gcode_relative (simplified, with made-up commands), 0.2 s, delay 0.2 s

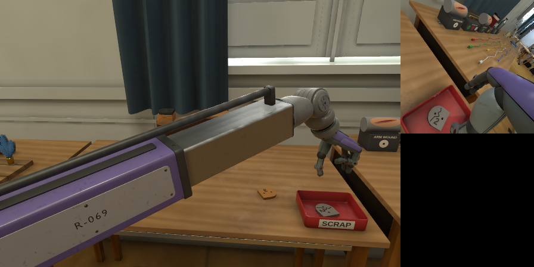R 595 -619 148, 0 0 -100, 42 -91 0, 68, tips 15 6 122, 23 89 122, 7 88 123, -9 32 78, -18 32 70. Camera -115 -392 513, 91 19 -36, 19 -98 -2

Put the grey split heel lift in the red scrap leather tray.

M2
